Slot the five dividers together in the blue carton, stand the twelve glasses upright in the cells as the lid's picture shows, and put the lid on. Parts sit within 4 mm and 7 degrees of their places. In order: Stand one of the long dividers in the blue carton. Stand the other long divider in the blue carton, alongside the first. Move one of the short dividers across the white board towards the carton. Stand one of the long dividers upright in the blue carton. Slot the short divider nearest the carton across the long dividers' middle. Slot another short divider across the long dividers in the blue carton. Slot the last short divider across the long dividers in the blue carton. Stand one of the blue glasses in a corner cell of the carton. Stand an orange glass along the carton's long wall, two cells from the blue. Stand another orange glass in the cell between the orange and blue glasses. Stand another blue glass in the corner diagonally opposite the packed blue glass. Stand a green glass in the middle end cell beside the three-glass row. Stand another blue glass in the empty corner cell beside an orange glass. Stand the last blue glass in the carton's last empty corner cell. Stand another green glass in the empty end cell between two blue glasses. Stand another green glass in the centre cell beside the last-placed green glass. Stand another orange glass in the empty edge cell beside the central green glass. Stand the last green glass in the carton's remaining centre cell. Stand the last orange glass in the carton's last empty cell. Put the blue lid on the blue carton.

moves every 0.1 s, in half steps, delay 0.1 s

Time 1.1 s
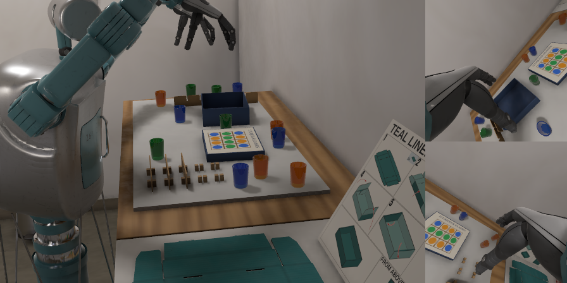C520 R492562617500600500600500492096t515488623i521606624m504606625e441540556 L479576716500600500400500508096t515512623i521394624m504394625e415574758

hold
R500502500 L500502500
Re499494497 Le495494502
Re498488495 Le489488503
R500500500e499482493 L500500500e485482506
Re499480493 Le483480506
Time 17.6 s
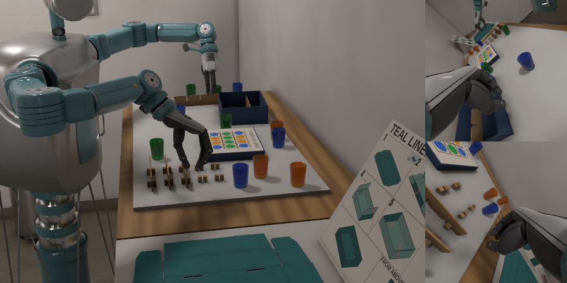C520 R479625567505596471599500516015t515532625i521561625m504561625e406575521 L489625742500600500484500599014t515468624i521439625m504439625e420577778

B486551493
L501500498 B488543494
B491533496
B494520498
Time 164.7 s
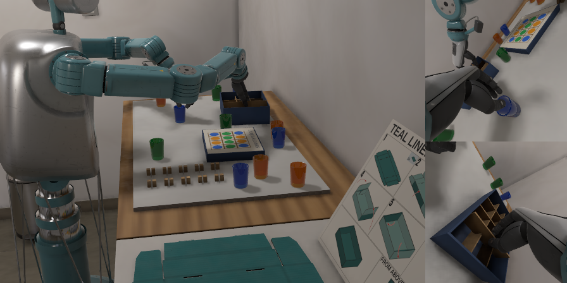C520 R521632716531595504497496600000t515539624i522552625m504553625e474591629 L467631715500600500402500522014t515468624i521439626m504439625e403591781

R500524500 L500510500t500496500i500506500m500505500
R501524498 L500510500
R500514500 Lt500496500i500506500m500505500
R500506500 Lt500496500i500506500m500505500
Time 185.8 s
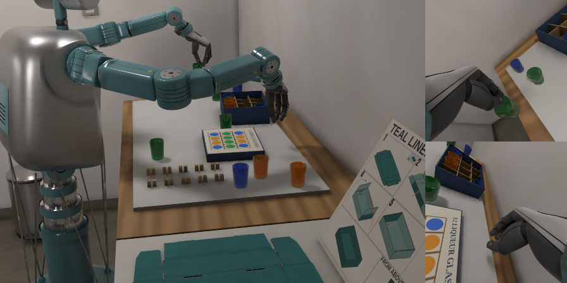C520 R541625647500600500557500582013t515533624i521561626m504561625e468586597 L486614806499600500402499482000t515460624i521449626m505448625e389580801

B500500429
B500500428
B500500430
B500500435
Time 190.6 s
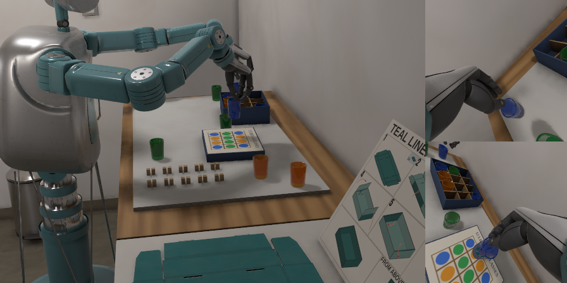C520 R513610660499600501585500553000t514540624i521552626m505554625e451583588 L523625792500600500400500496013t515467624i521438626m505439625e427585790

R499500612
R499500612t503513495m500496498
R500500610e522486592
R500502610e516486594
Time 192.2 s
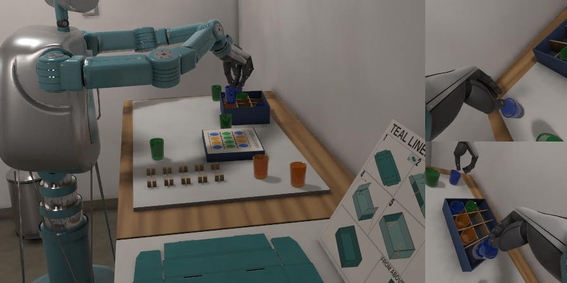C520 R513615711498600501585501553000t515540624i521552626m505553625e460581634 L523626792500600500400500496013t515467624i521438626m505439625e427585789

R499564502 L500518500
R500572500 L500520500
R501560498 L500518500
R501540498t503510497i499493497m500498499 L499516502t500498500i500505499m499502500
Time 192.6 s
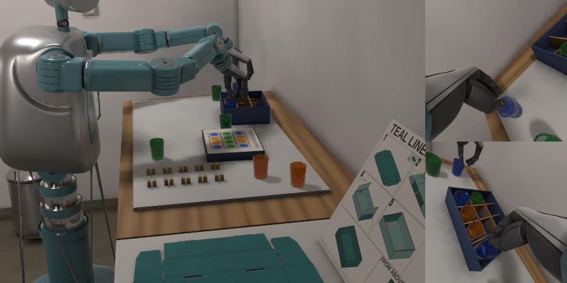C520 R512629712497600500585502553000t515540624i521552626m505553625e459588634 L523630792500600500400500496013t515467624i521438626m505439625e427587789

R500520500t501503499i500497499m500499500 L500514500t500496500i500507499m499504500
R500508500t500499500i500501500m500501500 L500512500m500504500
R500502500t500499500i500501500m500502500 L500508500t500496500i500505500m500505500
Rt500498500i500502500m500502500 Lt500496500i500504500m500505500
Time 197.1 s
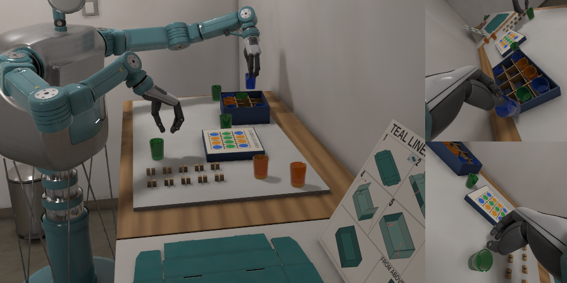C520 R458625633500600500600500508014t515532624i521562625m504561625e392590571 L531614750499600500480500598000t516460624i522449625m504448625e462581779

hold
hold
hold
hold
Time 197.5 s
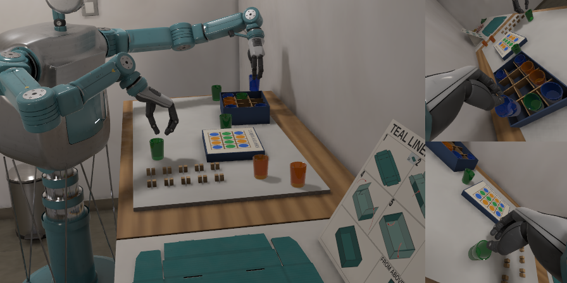C520 R455625630500600500600500504014t515532624i521562625m504561625e387590571 L533614744500600500484500599000t516460624i522449625m504448625e465581776

hold
L500502500
R500508500 L500520496507508499500
R498516499 L503542490512514500500t503488496
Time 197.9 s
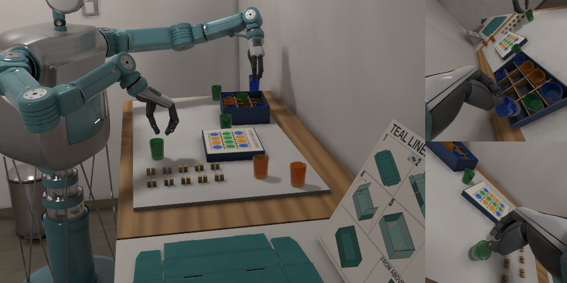C520 R456625630500600500600500504014t515532624i521562625m504561625e387590571 L533614744500600500484500599000t516460624i522449625m504448625e465581776

R499520497 L503564490509512500500
R499518497 L501574498
R500516500 L499560502
R500516500t500503500i500498500m500498500 L500538500t502491497i499507498m500503499
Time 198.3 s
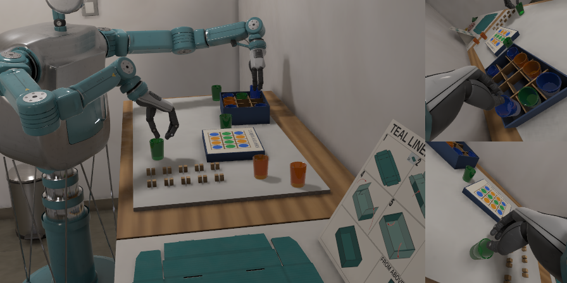C520 R455629630500600500600500504014t515532624i521562625m504561625e387592571 L534626743500600506491494599000t516460624i522448625m504448625e466585772

R498516499t500505500i500496500m500496500 L501518498t501497499i499502499m500501499
R498514499i500496500 Lt500501500i500499500m500499500
R500508500t500504500i500495500m500496500 L500502500t500501500m500498500
Rt500504500i500495500m500496500 Lt500502500i500498500m500497500
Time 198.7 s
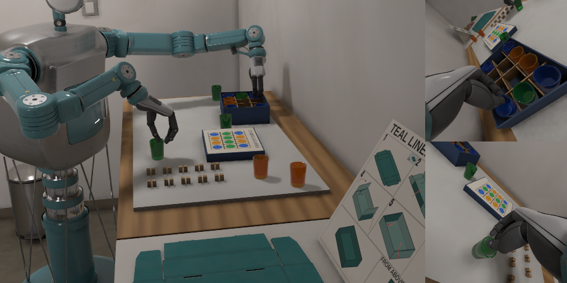C520 R455632630500600500600500504008t515536624i521559625m504558625e386594571 L534631743500600506491494599000t516461624i521447625m504448625e466588773

Rt500504500i500495500m500496500 Lt500502500i500498500m500497500
Rt500504500i500495500m500496500 Lt500502500
Ri500499500m500496500 Li500497500m500497500
R500488500t500503499i500498499m499500500 L500486500t500504500i500494500m500494500
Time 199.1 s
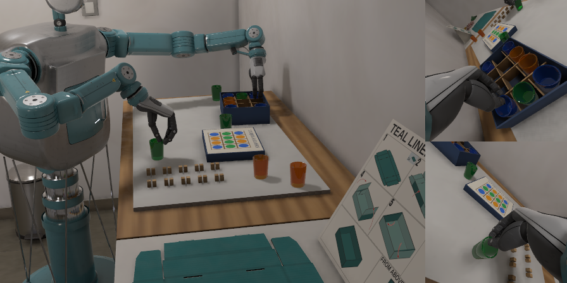C520 R455632630500600500600500504000t515539625i521554626m504554625e386594571 L534632743500600506491494599003t516464624i522445625m504445625e466588773

R500468500t501508497i499495498m500499499 L500464500t499503500
R507440499t501513495i499491496m500498498 L499452490t499503500
R521416496500496500500t501513495 L498456476498496499500
R545412493500490500500t501513495i499491496m500496498 L497470448497492501500
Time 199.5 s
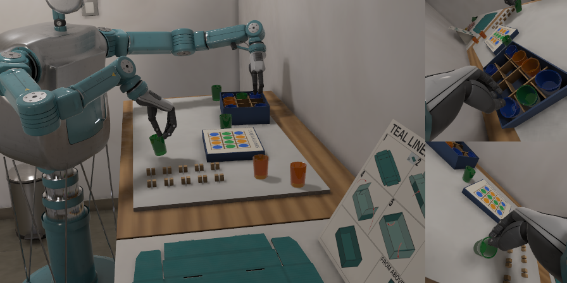C520 R456624630500600500600500504000t515541624i521553625m504554625e388588571 L533624742500600506490494599013t515467624i522439625m504439625e466585773

R570424489500484500500i499491497 L496486420497486501500i499499500
R591450484500482500500e543470529 L496498397497484501500e502508488
R605478481500480500500e548482536 L495500390496482500500
R609496481500478500500e552490543 L494500387496480500500
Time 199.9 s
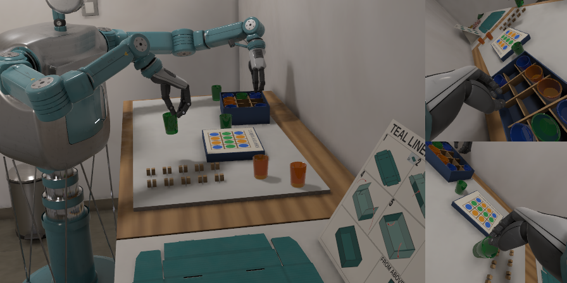C520 R469611627499600500599501514000t515541624i521554626m504553625e395583575 L533622727499600504482496598013t515467624i521439625m504439625e466586771

R609504481500476500500 L494504387497480498500
R607508480498476499500 L493508389497482498500
R604514482499478497500 L492512395496482500500
R584518485499484497500 L493516414496486500500
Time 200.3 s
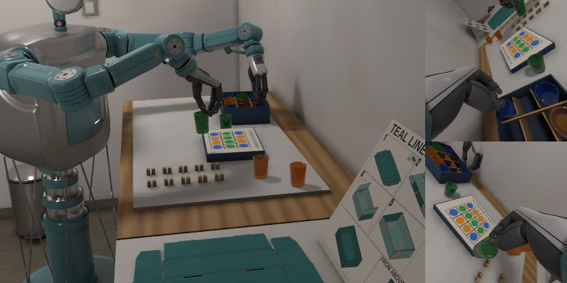C520 R495611623498600500595502532000t515541624i521554626m504553625e410581591 L531623700500600502467498594014t515467624i521438625m504439625e469588761

R556518490498490499500 L496516441497490498500
R531514494498494499500 L500510468
L500504488
hold
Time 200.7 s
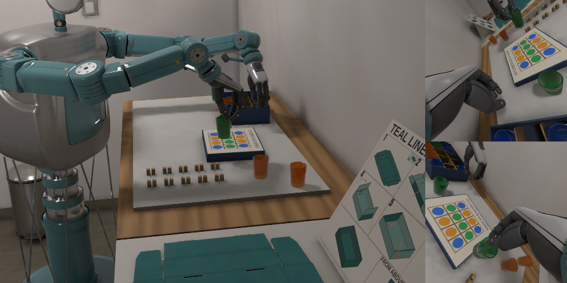C520 R505614621498600500592502539000t515541624i521554626m504553625e415580599 L531625689500600500461500592014t515467624i521438625m504439625e469590757

L500500500
L500500500500498500500
hold
L500500500500500500500
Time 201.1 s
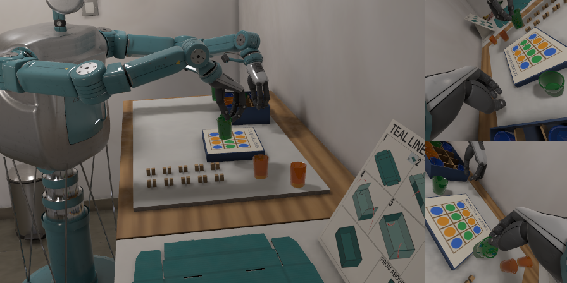C520 R505614621499600500592501539000t515541624i521554626m504553625e415580599 L531625689500600500460500592014t515467624i521438625m504439625e469590757

hold
L500500500
B500500501
B500499507
B501496517
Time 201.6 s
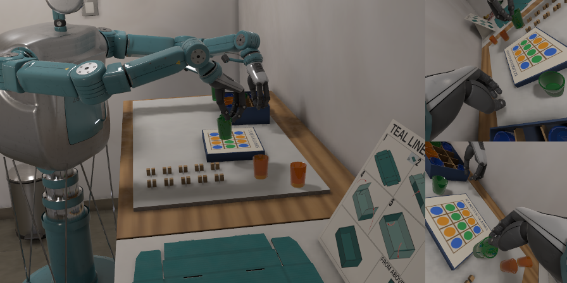C520 R505614621499600500592501539000t515541624i521554626m504553625e415580599 L531625689500600500461500592014t515467624i521438625m504439625e469590757

B502493530
B502491542
B502489552
B503488561
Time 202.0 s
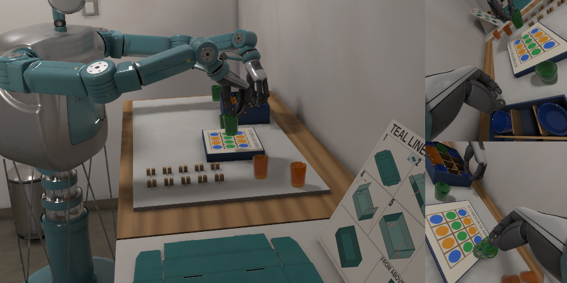C520 R511614632499600500588501547000t515541624i521554626m504553625e423580602 L531625701500600500453500588014t515467624i521438625m504439625e464590763

B504486568
B504485573
B504485575
Rt501511496i500490496 B504485575
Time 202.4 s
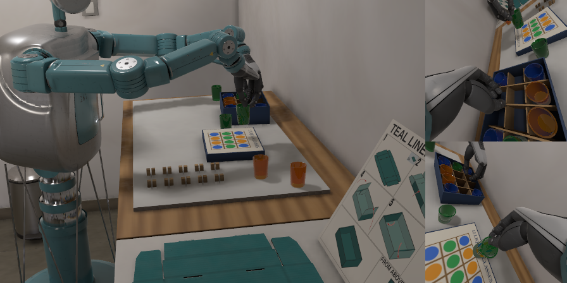C520 R520614659499600499577501564000t515541624i521554626m504553625e441580611 L526625731500600500436500577014t515467624i521438625m504439625e448590778

B504485574
B503486570
B503487564
B503488556
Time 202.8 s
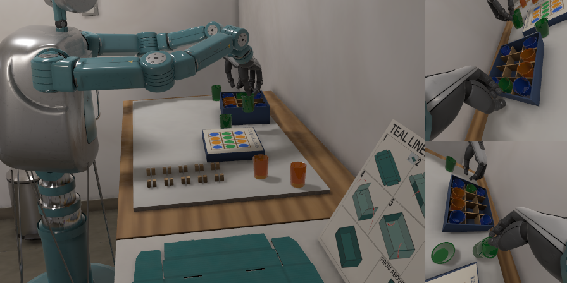C520 R524614693499600499559501581000t515541624i522553625m504553625e460580630 L512625765500600500419501559014t515467624i521438625m504439625e422590792

B503490547
B502493536
B501495524
B500498511
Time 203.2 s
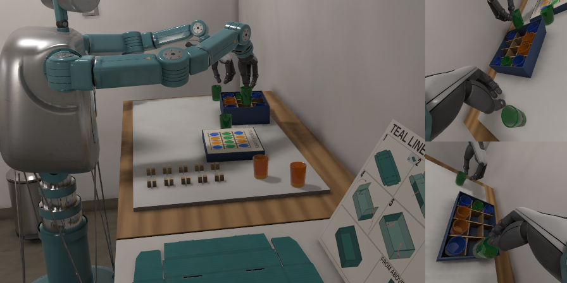C520 R523614711499600499549501587000t515541624i522553625m504553625e466580638 L502625780500600500412501548014t515467624i521438625m504439625e412590796

hold
hold
hold
hold
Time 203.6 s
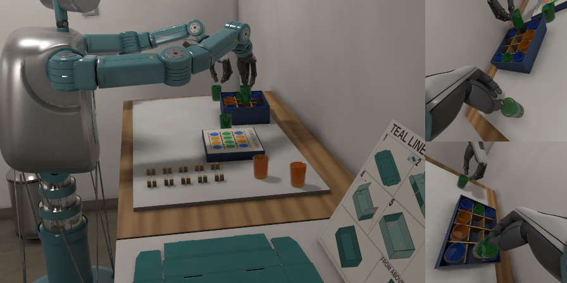C520 R523614713499600499547501588000t515541624i522553625m504553625e467580639 L500625782500600500412500547014t515467624i521438625m504439625e410590796

R501520498496500503500 L501508498
R503544499493500505500 L501514498
R503566502 L501520498
R501574503 L500518500
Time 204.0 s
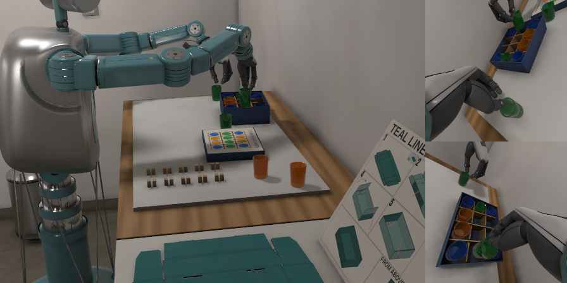C520 R523620713497600496547505588000t515541624i522553625m504553625e467583642 L500627782500600500412500547014t515467624i521438625m504439625e410591796

R498560499499500502500 L501516498
R499538497t501509497i499493497m501497499 L500514500t500498500i500503500m500502500
R500518500t500503499i499498499m500499499 L500516500t500496500i500505500m500504500
R502508501t500499500i500501500m500501500 L499514502
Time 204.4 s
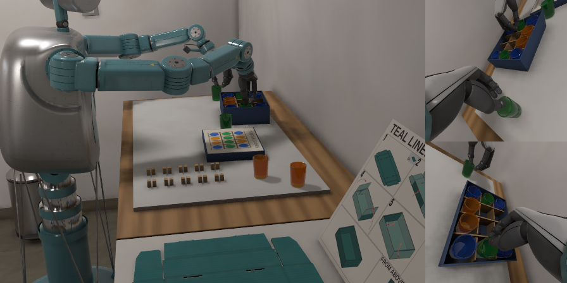C520 R523631713496600495547506588000t515541624i522553625m504553625e466588642 L501630782500600500412500547013t515467624i521439625m504439625e410592796

Rt500499500i500501500 L500508500t500496500i500505500m500504500
Rt500498500i500502500m500502500 Lt500496500i500505500m500504500
Rt500498500i500502500m500503500 Li500505500m500504500
Rt500498500i500503500 Lt500496500i500505499m500504500
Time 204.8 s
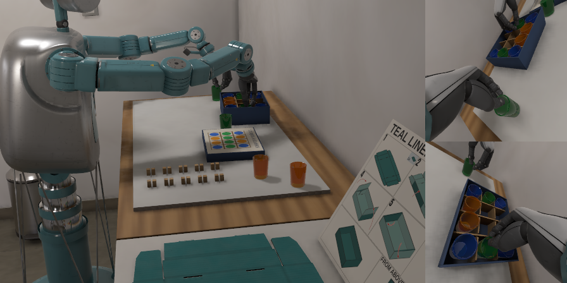C520 R523632713496600495547506588001t515539624i522555626m504554625e466588642 L500632782500600500412500547003t515463624i521445626m504444625e410593796

Lt500496500i500501499m500504500
R498488499t500495500i500505500m500504500 L500488500t500497499i500503499m500500499
R498468499m500504500 L500466500t501492497i500506498m500501499
R500454491 L498438503500496500500t501488495i499510497m500502498
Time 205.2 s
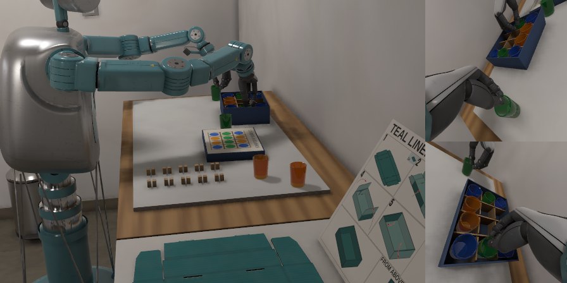C520 R523630713496600495547506588009t515535624i522559625m504558625e466587642 L500631782500600500412500547000t515461625i521447626m504447625e410592796

R503452479i499501500 L494418510500490500500
R507466456501500498500 L491420516502484501500t502488496m500504499
R512484429e507500430 L490444517501480503500
R516498406503500499500e504508411 L492472514501482503500
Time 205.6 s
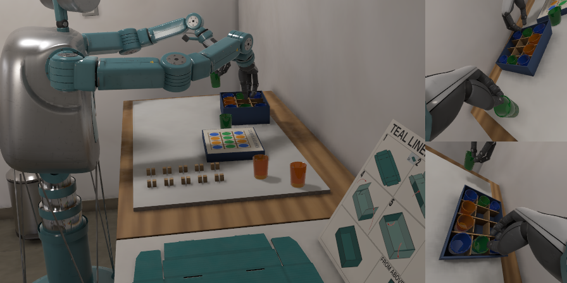C520 R524622709497600496547505588013t515533624i521561625m504561625e467585637 L499617784500600500409500541000t515460624i521448626m504447625e409587797

R516500397503500499500e501510409 L495494509i500509496
R516502394504502497500e495514410
R517504392e489512418
R517508395503500499500e485512428
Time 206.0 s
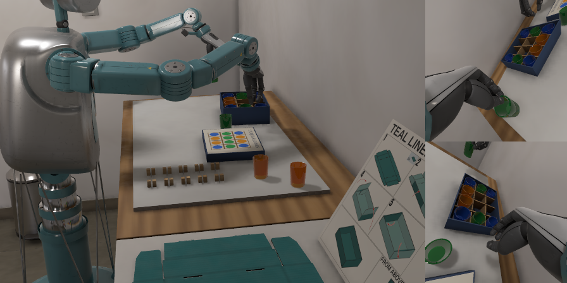C520 R527622688499600498548503588013t515533624i521561625m504561625e468587619 L498614786499600500406499533000t515460624i521448625m504447625e408585798

R516514401503500499500e483512436
R513516420
R508514445501500498500
R505510471
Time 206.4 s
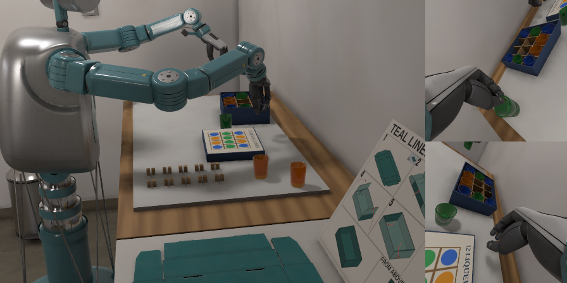C520 R531624667500600500548500588013t515533624i521561625m504561625e464590603 L498614786499600500406499534000t515460624i522449625m504447625e408585798

hold
hold
hold
hold
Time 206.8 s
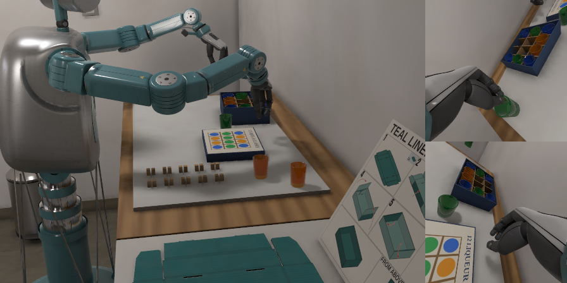C520 R531625664500600500548500588013t515533624i521561625m504561625e464590603 L498614786499600500406499534000t515460624i522449625m504447625e408585798

B500499499
R500500500 B500491489
B499477472
B498462455
B497452444
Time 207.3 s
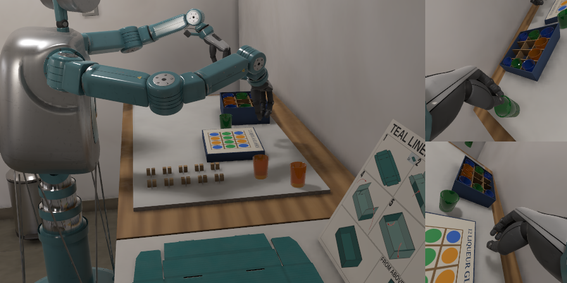C520 R531625655501600499551500586013t515533624i521561625m504561625e462590595 L503614778499600500407499537000t515460624i522449625m504447625e414585792

B496449441
B497454447
B498465460
B499481477
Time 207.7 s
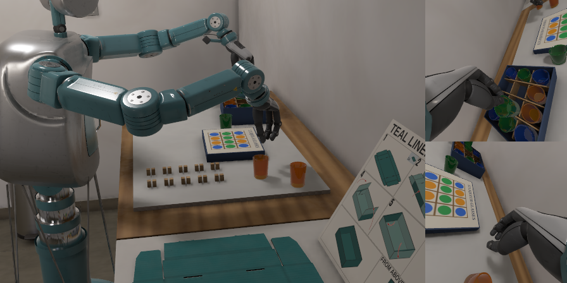C520 R528626598500600500566500575013t515533624i521561625m504561625e448590551 L523614724499600501416499554000t515460624i522449625m504447625e439585754

hold
hold
hold
hold
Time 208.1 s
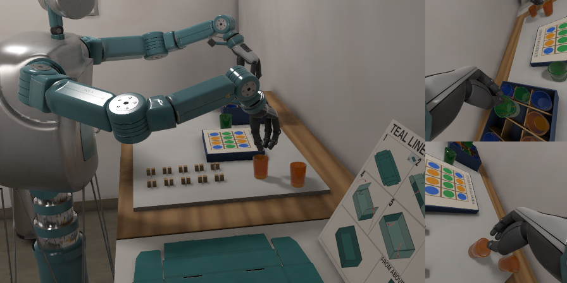C520 R527625592500600500568500573013t515533624i521561625m504561625e446590549 L525614719499600501417499556000t515460624i522449625m504447625e441585752

hold
hold
hold
L502522501503504504500
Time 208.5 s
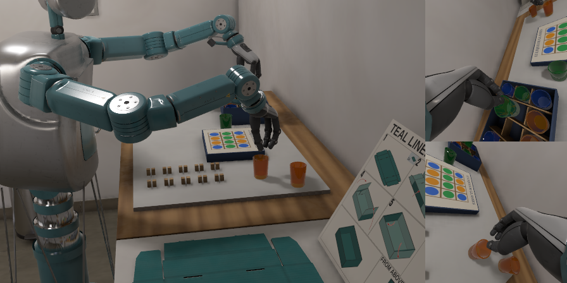C520 R527625592500600500568500573013t515533624i521561625m504561625e446590549 L525614719499600501417499556000t515460624i522449625m504447625e440585753

L503544499503508506500
L503566499503506506500
L502574501t503487495m501504498
L499560502
